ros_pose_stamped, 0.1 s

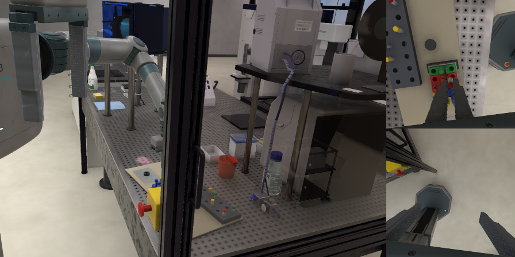R 357 -219 1446, 0 0 -100, 0 -100 0, 128. L 408 446 978, 1 0 -100, -74 -67 0, 12. Base. Camera 623 -692 1597, -11 93 -34, 99 14 7
right_pose: {position: {x: 0.3573, y: -0.2190, z: 1.4463}, orientation: {x: 1.000, y: 0.000, z: -0.001, w: 0.000}}
right_gripper: {position: 0.1280}
left_pose: {position: {x: 0.4079, y: 0.4462, z: 0.9780}, orientation: {x: -0.914, y: 0.405, z: -0.002, w: 0.001}}
left_gripper: {position: 0.0122}
base: {forward: 0.0000, left: 0.0000, turn_left: 0.000}

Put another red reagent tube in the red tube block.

right_pose: {position: {x: 0.3580, y: -0.2191, z: 1.4461}, orientation: {x: 1.000, y: 0.000, z: -0.001, w: 0.000}}
left_pose: {position: {x: 0.4017, y: 0.4459, z: 0.9589}, orientation: {x: -0.914, y: 0.405, z: -0.001, w: 0.000}}
left_gripper: {position: 0.0002}
base: {forward: -0.0002, left: 0.0001, turn_left: 0.000}
